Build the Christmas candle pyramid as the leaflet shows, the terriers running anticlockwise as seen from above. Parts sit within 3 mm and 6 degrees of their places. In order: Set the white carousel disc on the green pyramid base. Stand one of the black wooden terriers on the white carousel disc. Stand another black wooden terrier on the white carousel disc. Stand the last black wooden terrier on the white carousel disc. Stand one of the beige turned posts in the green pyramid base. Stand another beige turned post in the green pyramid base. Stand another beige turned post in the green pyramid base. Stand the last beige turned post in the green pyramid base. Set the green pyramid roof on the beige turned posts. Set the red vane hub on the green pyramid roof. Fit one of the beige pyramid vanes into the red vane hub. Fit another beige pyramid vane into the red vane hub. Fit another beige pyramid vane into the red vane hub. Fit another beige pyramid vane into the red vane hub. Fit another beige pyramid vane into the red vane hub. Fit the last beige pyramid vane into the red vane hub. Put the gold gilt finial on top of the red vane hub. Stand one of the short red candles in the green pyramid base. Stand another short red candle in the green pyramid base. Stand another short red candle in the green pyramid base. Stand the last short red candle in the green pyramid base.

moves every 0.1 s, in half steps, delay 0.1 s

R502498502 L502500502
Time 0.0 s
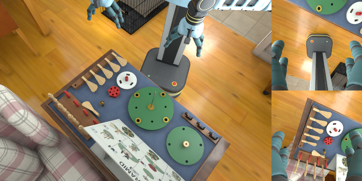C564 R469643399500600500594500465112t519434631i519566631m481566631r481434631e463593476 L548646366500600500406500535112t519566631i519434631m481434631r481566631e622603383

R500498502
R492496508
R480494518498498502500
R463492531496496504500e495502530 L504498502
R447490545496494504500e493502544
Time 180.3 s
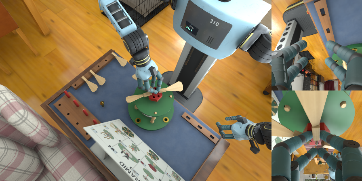C564 R518670331535586463573499568010t519486630i519512631m481509631r481494631e470622422 L594689296481590540409500458033t519524631i519475631m481475631r481524631e672636310

R494460510
R492444512t500502500m500505500r500493500
R492442512t500501501r500493500
R494460508
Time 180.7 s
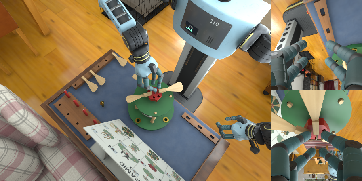C564 R517665332535586463573499568015t519484630i519515631m481512631r481490631e470620423 L594689296481590540409500458033t519524631i519475631m481475631r481524631e672636310

Ri500501500
Rm500501500
hold
hold
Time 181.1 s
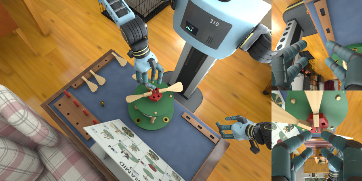C564 R517660332535586463573499568015t519484631i519516631m481516631r481484631e470618424 L594689296481590540409500458033t519524631i519475631m481475631r481524631e672636310

R474492517504500504500t500492500i500508500m500508500r500491500
R447488529508500508500
R415488542514500514500r500493500
R399492548518498520500
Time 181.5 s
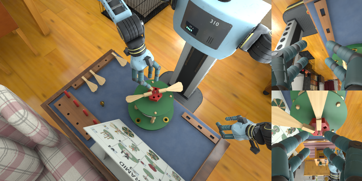C564 R511659335532588466573500568028t519477631i519522631m481522631r481478631e470618426 L594689296481590540409500458033t519524631i519475631m481475631r481524631e672636310

R391496550522498524500e500486522
R389498550525498526500m500501500e502482518
R387504552529500527500e504482510
R389512552531498529500e504486502
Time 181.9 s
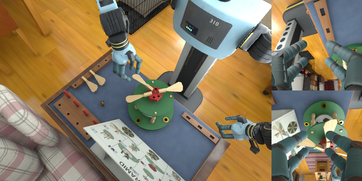C564 R492658344520595478572500569031t519476631i519524631m481524631r481476631e469616431 L594689296481590540409500458033t519524631i519475631m481475631r481524631e672636310

R391526550531498531500
R395538548531498533500
R401554546533498533500
R407566544533498533500
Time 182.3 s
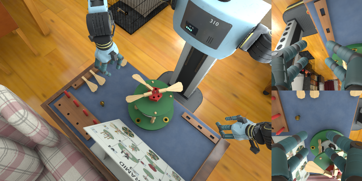C564 R472663352503600496572501570031t519476631i519524631m481524631r481476631e470615431 L594689296481590539409500458033t519524631i519475631m481475631r481524631e672636310

R413576542533498531500
R415582540531498531500
R417584540531498531500
R417586538531498531500
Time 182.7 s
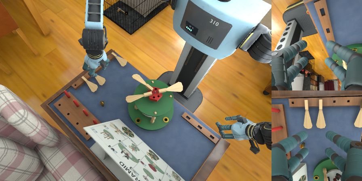C564 R456677360485598515571500571031t519476631i519524631m481524631r481476631e470617428 L594689296481590539409500458033t519524631i519475631m481475631r481524631e672636310

R417586538529498529500
R419586538527498527500e501528466
R423586538522498524500e501532470
R429586535518498522500e503532470
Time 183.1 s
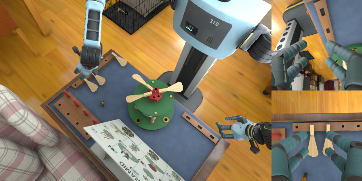C564 R441692366469590531570499571031t519476631i519524631m481524631r481476631e469622423 L594689296481590539409500458033t519524631i519475631m481475631r481524631e672636310

R447580531512498516500e502534476
R466568523e500536484
R484544514502498504500e500522494
Re500512494
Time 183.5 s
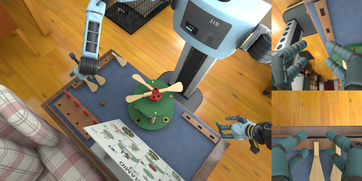C564 R432705371462585538570499572031t519476631i519524631m481524631r481476631e470628419 L594689296481590539409500458033t519524631i519475631m481475631r481524631e672636310

R498504504500500502500
hold
hold
R498514502t500506500i500496500m500495500r500506500
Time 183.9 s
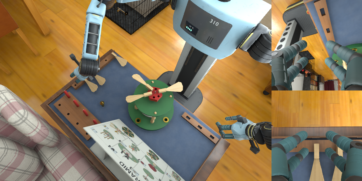C564 R432707371462584538570500572031t519476631i519524631m481524631r481476631e470629419 L594689296481590539409500458033t519524631i519475631m481475631r481524631e672636310

R498528504
R496534506t500506500i500496501m500495500r500506500
R496528506t500506500i500496501m500495500r500506500
R498516506t500506500i500495500m500495500r500506500
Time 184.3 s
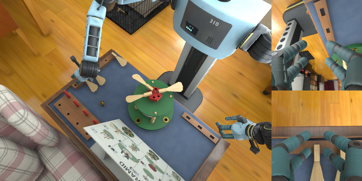C564 R431711372462584538570499572021t519483631i519520631m481519631r481482631e470631418 L594689296481590540409500458033t519524631i519475631m481475631r481524631e672636310

Rt500506500i500494500m500495500r500506500
Rt500506500i500494500m500495500r500506500
Rt500506500i500495500m500495500r500506500
Rt500506500i500494500m500495500r500507499
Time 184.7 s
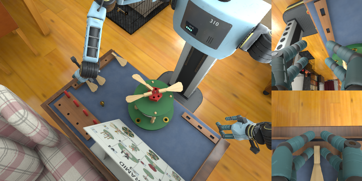C564 R431712372461584538570500572007t519490631i519514631m481514631r481487632e470632418 L594689296481590540409500458033t519524631i519475631m481475631r481524631e672636310

R500502502t500505500i500494500m500500499r500502499
Ri500494500m500500499
Rm500498499r500504498
Rt500507496i500490495m500488496r500513495
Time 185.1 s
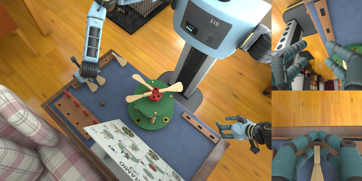C564 R431712372461584538570500572000t519495632i519509632m481514631r481487632e470632418 L594689296481590540409500458033t519524631i519475631m481475631r481524631e672636310

Rt500504498i500495497m500492498r500508498
hold
Rm500494498
Rr500508497
hold
Ri500496498
hold
R502496504t500502498
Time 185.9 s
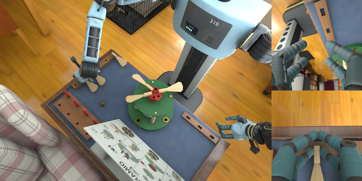C564 R431712372461584538570500572000t519496631i519509631m481512631r481488632e470632418 L594689296481590540409500458033t519524631i519475631m481475631r481524631e672636310

R500490504
R500480502
R502470502
R508454500500496500500
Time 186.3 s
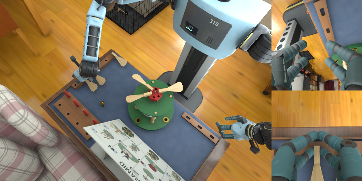C564 R431710372461584538570500572000t519495630i519508631m481512631r481488632e470631418 L594689296482590540409500458033t519524631i519475631m481475631r481524631e672636310

R518436496500488500500
R544422483500474500500
R568412475500460500500
R583410468500446500500i500497498
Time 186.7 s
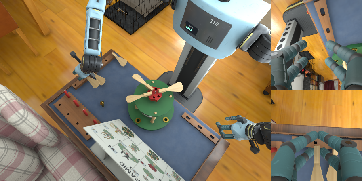C564 R435699370458584533562500578000t519495630i519508631m481512631r481488632e469626422 L594689296482590540409500458033t519524631i519475631m481475631r481524631e672636310

R589410466498438500500
R593410464498434500500
R593412464498430500500
R591412464500426500500
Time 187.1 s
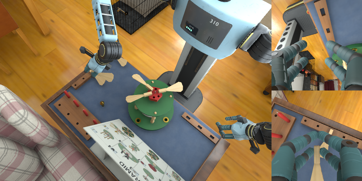C564 R451683363448584514529502596000t519496630i519509630m481512631r481488632e470617428 L594689296481590540409500458033t519524631i519475631m481475631r481524631e672636310

R591414464500422498500e511458530
R595416464500420498500e513458528
R597422462498418498500
R603434458498418498500
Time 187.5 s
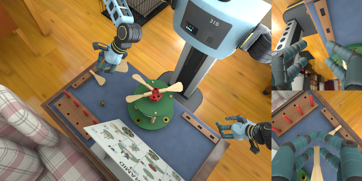C564 R467668356447584489482502598000t519496630i519509630m481512631r481488632e471610433 L594689296482590540409500458033t519524631i519475631m481475631r481524631e672636310

R609448456498418498500
R615466452498420498500
R617480450498422498500
R619490448500424496500e505492466
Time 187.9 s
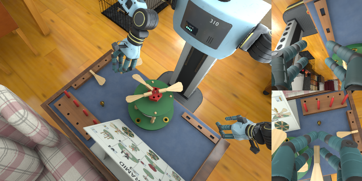C564 R487660347459584465438503578000t519496630i519509630m481512631r481488632e473606434 L594689296482590540409500458033t519524631i519475631m481475631r481524631e672636310

R619496448500428496500e507492456
R621500448500434496500e511494444
R617504450498440496500e513498440
R601514456498452496500
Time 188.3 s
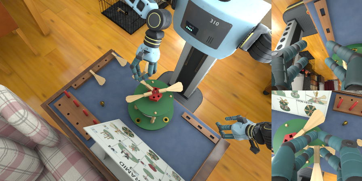C564 R508659338478585452411503546000t519496630i519509630m481512631r481488632e474604427 L594689296482590539409500458033t519524631i519475631m481475631r481524631e672636310

R579524466498464496500
R548528481
R522522494498490498500
R506512500
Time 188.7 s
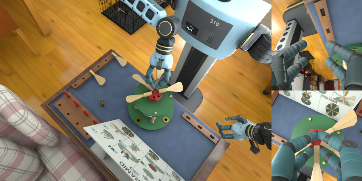C564 R521663332489585448404504528000t519496630i519509630m481512631r481488632e476605417 L594689296481590540409500458033t519524631i519475631m481475631r481524631e672636310

hold
hold
hold
R502504502504500504500
R502506502508502506500
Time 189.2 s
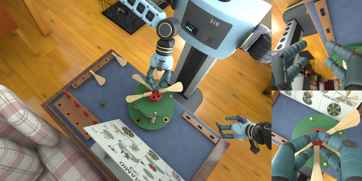C564 R521664332490585448404505527000t519496630i519509630m481512631r481488632e476606417 L594689296481590540409500458033t519524631i519475631m481475631r481524631e672636310

R502508502
R500508502
hold
R498504504i500497499
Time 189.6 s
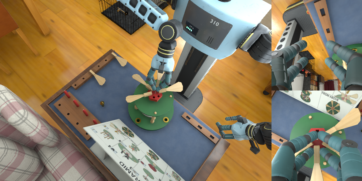C564 R522665331487586451404501528000t519496630i519509630m481512631r481488632e478605414 L594689296481590540409500458033t519524631i519475631m481475631r481524631e672636310

R500506504
R500508502
R502512502
R500514502
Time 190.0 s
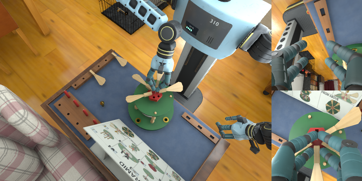C564 R522667332487586451404501528000t519496630i519509630m481512631r481488632e477606414 L594689296481590540409500458033t519524631i519475631m481475631r481524631e672636310

R500518504
R500518504
hold
hold
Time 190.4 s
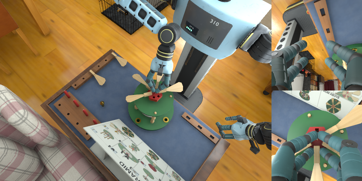C564 R522670332487586451404501528000t519496630i519509630m481512631r481488632e477607413 L594689296481590540409500458033t519524631i519475631m481475631r481524631e672636310

R500502502
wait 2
R500500502t500500499i500498499m500495498r500506498
Rt500495501i500502500m500498499r500502499
Rt500489501i500507501m500502500r500497499
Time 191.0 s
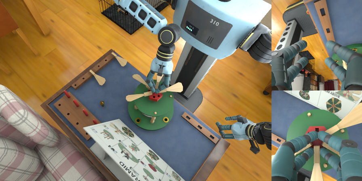C564 R522670332487586451404501528000t519495630i519509630m481512631r481488632e477607413 L594689296481590540409500458033t519524631i519475631m481475631r481524631e672636310

R500496504t500489501i500508501m500504500r500496500
R500478506r500496499
R502458510m500503500r500497500
R502444514m500501500r500499500
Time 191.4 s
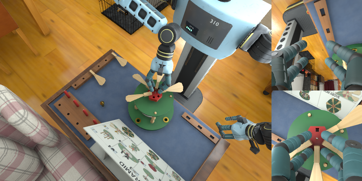C564 R522668332487586451404501528016t519483631i519516631m481516631r481484631e477607413 L594689296481590540409500458033t519524631i519475631m481475631r481524631e672636310

R502444516
R502460512t500501500i500499500e504480514
hold
hold
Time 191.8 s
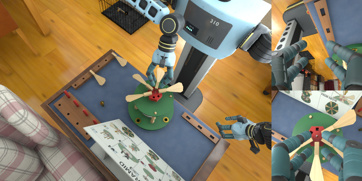C564 R522660334487586451404501528017t519483631i519516631m481516631r481484631e477603416 L594689296481590540409500458033t519524631i519475631m481475631r481524631e672636310

hold
R485496526502508494500t500494500i500506500m500506500r500494500
R467492555504518488500t500492500i500508500m500508500r500492500
R448494585508530478500
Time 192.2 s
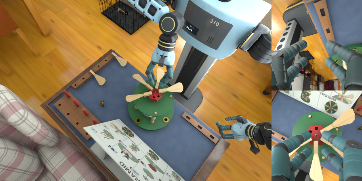C564 R521659336487587452405503530021t519481631i519518631m481519631r481481631e477603418 L594689296481590540409500458033t519524631i519475631m481475631r481524631e672636310

R436500601509540470500
R430506611511550464500
R430510613513556460500e487546632
R434514613517560456500
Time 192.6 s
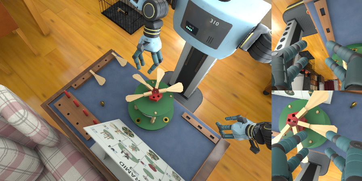C564 R510660353493591459417517553031t519476631i519524631m481524631r481476631e472608436 L594689296481590540409500458033t519524631i519475631m481475631r481524631e672636310

R436518611517564454500
R440528607517566454500
R444538601517566454500
R448550593519566454500
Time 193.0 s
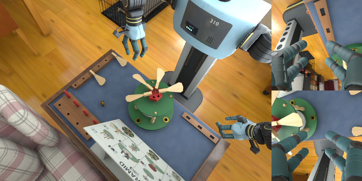C564 R499663372505594468450530581031t519476631i519524631m481524631r481476631e472619460 L594689296481590540409500458033t519524631i519475631m481475631r481524631e672636310

R450558587519568454500
R454566579517568454500
R455570573517568456500
R455574571517568458500
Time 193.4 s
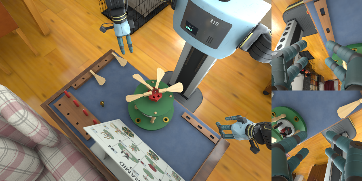C564 R490674387520594472496529595031t519476631i519524631m481524631r481476631e479630476 L594689296481590540409500458033t519524631i519475631m481475631r481524631e672636310

R451576569517568458500
R447580569515568460500
R443584569515568462500e541524535
R443588567513562466500e535522529
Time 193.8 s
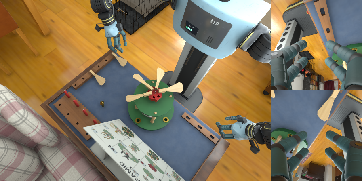C564 R481687398533589470541515590031t519476631i519524631m481524631r481476631e488636486 L594689296481590540409500458033t519524631i519475631m481475631r481524631e672636310

R449590561511554470500e522514518
R469584539510538480500e508508506
R488572516506522490500
R500544502
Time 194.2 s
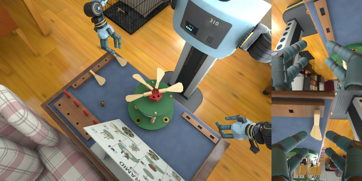C564 R473703407539585465568500573031t519476631i519524631m481524631r481476631e492639490 L594689296481590539409500458033t519524631i519475631m481475631r481524631e672636310

R504520500
hold
hold
hold
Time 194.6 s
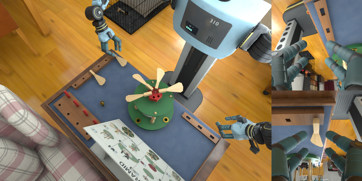C564 R474707407538585464570499572031t519476631i519524631m481524631r481476631e491639490 L594689296482590539409500458033t519524631i519475631m481475631r481524631e672636310

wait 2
R502500498
hold
R502498498
R502498500
